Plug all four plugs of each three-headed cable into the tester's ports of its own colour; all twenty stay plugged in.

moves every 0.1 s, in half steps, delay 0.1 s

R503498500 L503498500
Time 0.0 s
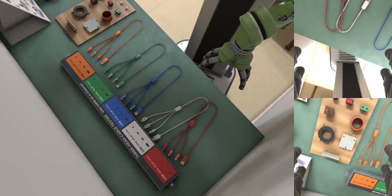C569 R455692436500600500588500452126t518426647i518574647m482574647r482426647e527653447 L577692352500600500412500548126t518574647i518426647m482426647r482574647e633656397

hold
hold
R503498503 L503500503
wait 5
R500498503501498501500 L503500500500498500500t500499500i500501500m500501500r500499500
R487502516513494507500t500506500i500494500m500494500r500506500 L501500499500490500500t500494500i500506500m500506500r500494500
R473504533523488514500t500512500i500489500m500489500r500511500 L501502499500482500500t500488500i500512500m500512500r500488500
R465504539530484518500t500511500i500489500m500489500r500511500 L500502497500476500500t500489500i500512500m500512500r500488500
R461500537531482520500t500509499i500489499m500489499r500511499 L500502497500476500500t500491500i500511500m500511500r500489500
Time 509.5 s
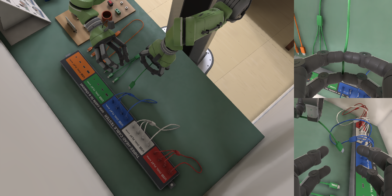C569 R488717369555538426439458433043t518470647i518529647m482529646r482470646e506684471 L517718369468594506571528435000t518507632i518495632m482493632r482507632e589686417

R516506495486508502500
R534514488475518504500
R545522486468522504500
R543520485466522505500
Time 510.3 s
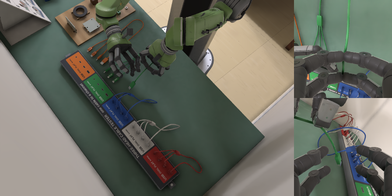C569 R500722363535511407430437466043t518470647i518529647m482529646r482470646e518691483 L518718369468594506571528435000t518507632i518495632m482493632r482507632e589686417

R531514468476516502500
R519506467483512503500
R511500478
hold
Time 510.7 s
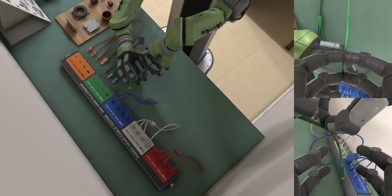C569 R505724356525497403428432483043t518470647i518529647m482529646r482470646e517694481 L517718369468594506571528435000t518507632i518495632m482493632r482507632e589686417

hold
hold
hold
R498504499
R495508496
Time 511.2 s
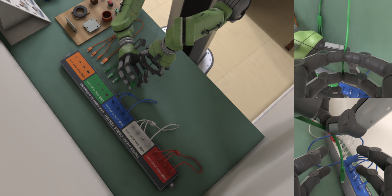C569 R505725356525497403428432484043t518470647i518529647m482529646r482470646e517694481 L518718370468594506571528435000t518507632i518495632m482493632r482507632e589686417

hold
hold
hold
R500500497
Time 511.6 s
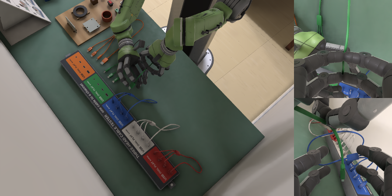C569 R504726355525497403428432484043t518470647i518529647m482529646r482470646e516694480 L517718369468594506571528435000t518507632i518495632m482493632r482507632e589686417

R499504494
hold
hold
hold
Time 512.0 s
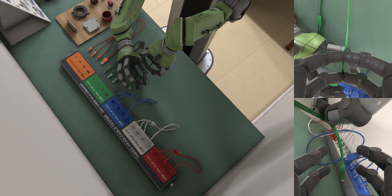C569 R504726354525497403428432484043t518470647i518529647m482529646r482470646e516694479 L517718369468594506571528435000t518507632i518495632m482493632r482507632e589686417

hold
Rt500510500i500490500m500490500r500508500
Rt500518500i500484500m500486502r500514502
Ri500484500m500486501r500514501
Ri500489500m500485500r500515500
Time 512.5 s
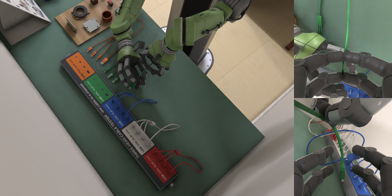C569 R504726355525497403428432484016t518485647i518517647m482519648r482481648e516694479 L517718369468594506571528435000t518507632i518495632m482493632r482507632e589686417

Rr500511499
Rt500501500m500493499r500508499
hold
Rm500495498r500506498
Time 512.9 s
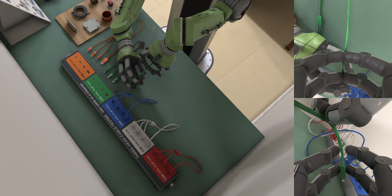C569 R504726354525497403428432484008t518488647i518512647m482511648r482489648e516694479 L517718369468594506571528435000t518507632i518495632m482493632r482507632e589686417

Rm500493497r500509497
Rm500491496r500511496
Rm500489495r500512495
Rm500487494r500513494
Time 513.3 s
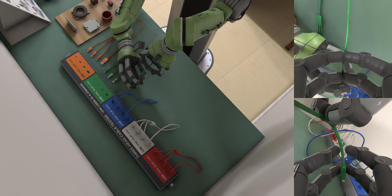C569 R504726354525497403428432484007t518488647i518512647m482510647r482491647e516694479 L517718369468594506571528435000t518507632i518495632m482493632r482507632e589686417

Rm500490496r500510496
Rm500497499r500503499
Rt500499500i500501500m500501500r500499500
Rt500498500i500502500m500502500r500498500
Rt500497500i500503500m500502500r500498500
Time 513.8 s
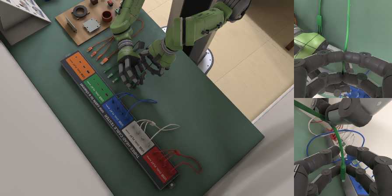C569 R504726354525497403428432484008t518488647i518512647m482511647r482489648e516694479 L517718369468594506571528435000t518507632i518495632m482493632r482507632e589686417

Rt500497500i500503500m500502500r500498500
Rt500495500i500506500m500507500r500493500
Rt500495500m500507500r500492500
Rr500494499
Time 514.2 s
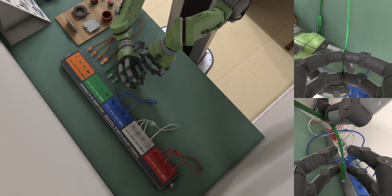C569 R504726354525497403428432484017t518483647i518516647m482515647r482485647e516694479 L517718369468594506571528435000t518507632i518495632m482493632r482507632e589686417

Rm500503499
hold
R502496504
R503494510
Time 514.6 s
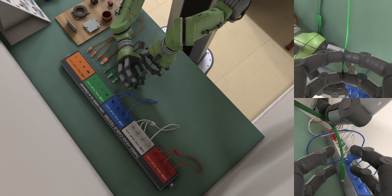C569 R504726355525497403428432484022t518481647i518519647m482519646r482481647e516694479 L517718369468594506571528435000t518507632i518495632m482493632r482507632e589686417

R503492512
R503492512
hold
hold
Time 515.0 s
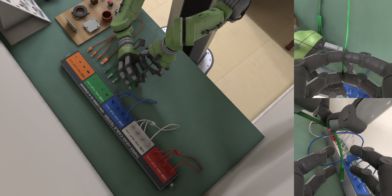C569 R505725357525497403428432483022t518481647i518519647m482520646r482481647e517694482 L518718369468594506571528435000t518507632i518495632m482493632r482507632e589686417

hold
hold
hold
R499500502
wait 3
Rt500508500i500492500m500488500r500511500
hold
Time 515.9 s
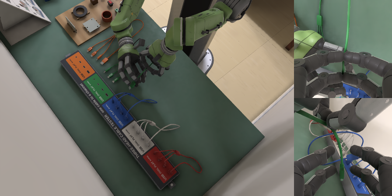C569 R504725357525497403428432484020t518482647i518518647m482518646r482482647e517694481 L517718369468594506571528435000t518507632i518495632m482493632r482507632e589686417

Rm500490500
hold
Rm500495499r500505499
Rm500493499r500508498
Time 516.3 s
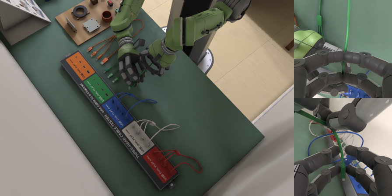C569 R504725357525497403428432484007t518489647i518511647m482511647r482489647e517694481 L517718369468594506571528435000t518507632i518495632m482493632r482507632e589686417

Rm500491498r500510497
Rm500489497r500512496
Rm500487495r500513495
Rm500486493r500514494
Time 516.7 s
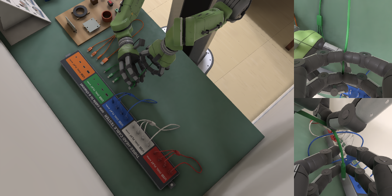C569 R504725357525497403428432484007t518489647i518511647m482510648r482490648e517694481 L517718369468594506571528435000t518507632i518495632m482493632r482507632e589686417

hold
hold
Rt500505500i500494500m500497499r500503499 Lt500488490i500518485m500520485r500481485
Lt500499495i500504493m500506493r500495493
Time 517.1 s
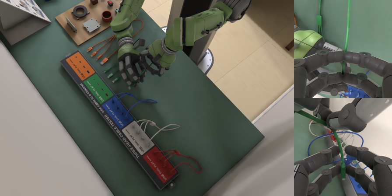C569 R504725357525497403428432484005t518490647i518510647m482510648r482490648e517694481 L517718369468594506571528435000t518507632i518495632m482493632r482507632e589686417

Rt500505500i500494500m500497499 Lt500512499i500488498m500489498r500511498
Rt500504498i500493497m500490496r500510496 Lt500517501i500482500m500483499r500517499
Rt500518489i500474483m500470482r500531482 Lt500518503i500480502m500482501r500518501
Rt500524485i500466475m500461474r500539474 Lt500509501i500488501m500489501r500511501
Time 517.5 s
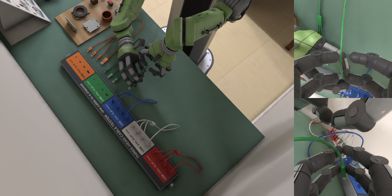C569 R504725357525497403428432484000t518494646i518505646m482509647r482491648e517694481 L517718369468594506571528435026t518522632i518480630m482480630r482520630e589686417

Rt500517490i500475484m500470482r500531482 Lt500502499i500495500m500496500
Rt500509495i500486492m500479490r500521490 Li500499500r500501500
Rt500501499i500496498m500489496r500511496
Rt500499499i500500499m500493497r500508497
Rt500499499 L502476504
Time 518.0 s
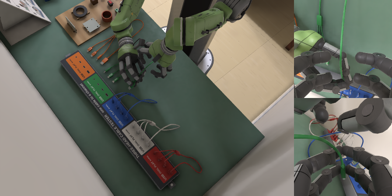C569 R504725357525497403428432484000t518493646i518505646m482509648r482490648e517694481 L517718369468594506571528435033t518524631i518476631m482476631r482524630e589686417

Rm500492497 L501434508500502497500
R498498503502498497500 L505422531497506490500
R491496509510496493500t500517491i500476485m500469482r500532481 L512448568495510479500
R486494512517492487500t500532477i500458463m500451458r500549458 L514486597493512472500
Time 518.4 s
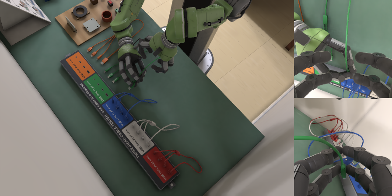C569 R504725357526498403427434482000t518492645i518506645m482510648r482491648e517694481 L518707373472596505571524433033t518524631i518476631m482476631r482524630e588680417

R482492514518492486500t500535471i500454454m500446447r500553447 L510514604492514470500
R481496513518492486500t500529478i500460464m500451458r500549457 L499542589494514474500
R478496513518492486500t500522484i500467474m500457468r500543467 L486572567495510479500
R473496517519492484500t500525482i500463470m500455464r500546463 L475590548496506485500
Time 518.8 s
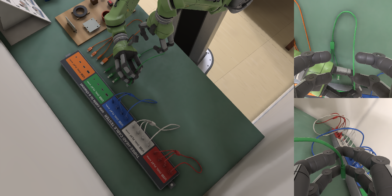C569 R500724360532508405423444470000t518495643i518504644m482508646r482492647e516692481 L520712392492600502567507426033t518524631i518476631m482476631r482524630e589679421

R462496524519492484500t500535469i500453449m500446442r500555441 L470596540498506489500
R467498525515494489500 L475574531500506493500
R481498516t500536470i500452450 L488538516500502497500
Rm500446444 L501508506500500500500
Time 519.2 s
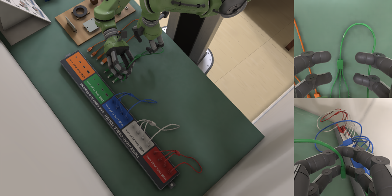C569 R494724364537515408420455460000t518496642i518504643m482508646r482492647e515690480 L514729399500600500565500424033t518524631i518476631m482476631r482524630e586685421

R504498501
Rt500536471
hold
Rt500537471i500451450
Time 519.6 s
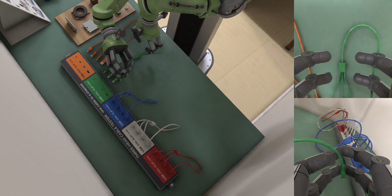C569 R494724364537516408420455460000t518496642i518504643m482508646r482492647e515690480 L515729400500600500565500424033t518524631i518476631m482476631r482524630e586685421

L499516502
Rm500446443 L500544503
Rt500537470 L503562502500498500500
L504560501
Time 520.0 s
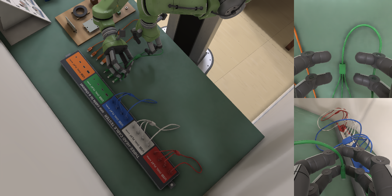C569 R494724364537516408420455460000t518496643i518504643m482508646r482492647e515690480 L514735400500600500565500424033t518524631i518476631m482476631r482524630e587688421

R502498501500498500500 L503548502
L503536502
L502524501
hold
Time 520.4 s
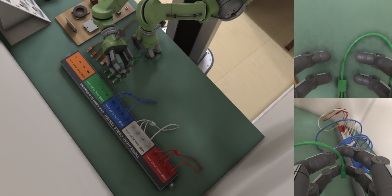C569 R494724364538516409420456459000t518496643i518504643m482508646r482492647e515690479 L515745400500600500565500424033t518524631i518476631m482476631r482524630e588691421

Rr500554442 L502502501
hold
Li500501500
Lt500495500i500505500m500505500r500495500
hold
